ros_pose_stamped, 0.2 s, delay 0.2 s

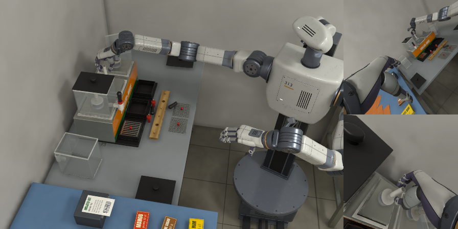R 343 -900 290, -2 -12 -99, 36 -93 10, 31, tips 14 24 124, 24 70 125, 7 70 126, -10 41 60, -22 40 55. L 573 -88 458, 0 -36 -93, 0 93 -36, 96, tips 15 12 123, 21 -106 124, 4 -106 125, -13 -107 122, -28 -104 102. Base. Camera 1433 153 1527, -59 -35 -73, -52 85 1
right_pose: {position: {x: 0.3434, y: -0.9000, z: 0.2902}, orientation: {x: 0.981, y: 0.183, z: -0.022, w: 0.054}}
right_gripper: {position: 0.0306}
right_thumb: {thumb_x: 0.0142, thumb_y: 0.0243, thumb_z: 0.1240}
right_index: {index_x: 0.0245, index_y: 0.0701, index_z: 0.1255}
right_middle: {middle_x: 0.0067, middle_y: 0.0698, middle_z: 0.1255}
right_ring: {ring_x: -0.0098, ring_y: 0.0408, ring_z: 0.0601}
right_little: {little_x: -0.0218, little_y: 0.0401, little_z: 0.0546}
left_pose: {position: {x: 0.5729, y: -0.0880, z: 0.4584}, orientation: {x: 0.002, y: -0.983, z: 0.183, w: 0.000}}
left_gripper: {position: 0.0960}
left_thumb: {thumb_x: 0.0150, thumb_y: 0.0120, thumb_z: 0.1231}
left_index: {index_x: 0.0211, index_y: -0.1056, index_z: 0.1242}
left_middle: {middle_x: 0.0040, middle_y: -0.1062, middle_z: 0.1253}
left_ring: {ring_x: -0.0126, ring_y: -0.1069, ring_z: 0.1215}
left_little: {little_x: -0.0281, little_y: -0.1044, little_z: 0.1022}
base: {forward: 0.0000, left: 0.0000, turn_left: 0.000}

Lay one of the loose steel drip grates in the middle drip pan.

right_pose: {position: {x: 0.3359, y: -0.8766, z: 0.3377}, orientation: {x: 0.981, y: 0.183, z: -0.022, w: 0.054}}
right_gripper: {position: 0.0299}
right_thumb: {thumb_x: 0.0146, thumb_y: 0.0242, thumb_z: 0.1244}
right_index: {index_x: 0.0240, index_y: 0.0698, index_z: 0.1255}
right_middle: {middle_x: 0.0067, middle_y: 0.0695, middle_z: 0.1255}
right_ring: {ring_x: -0.0098, ring_y: 0.0414, ring_z: 0.0644}
right_little: {little_x: -0.0212, little_y: 0.0390, little_z: 0.0586}
left_pose: {position: {x: 0.5730, y: -0.0879, z: 0.4580}, orientation: {x: 0.002, y: -0.983, z: 0.183, w: 0.000}}
base: {forward: 0.0001, left: 0.0000, turn_left: 0.000}
